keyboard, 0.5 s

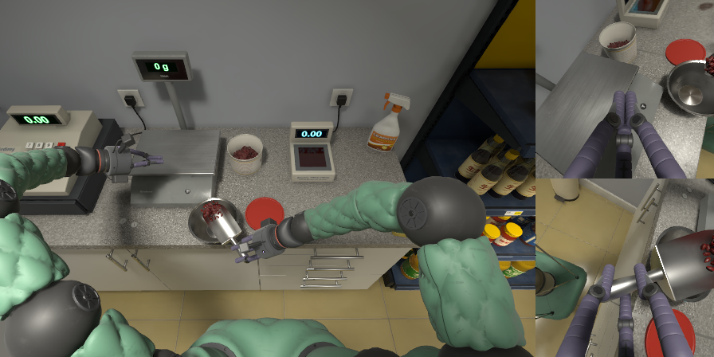R -81 790 303, -73 68 -1, -59 -62 53, 29. L -340 672 556, 72 53 45, 63 -22 -74, 2. Camera 1783, 0 81 59, 100 0 0

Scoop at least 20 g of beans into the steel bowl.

R> d1 f1 s1 x29 L> x2
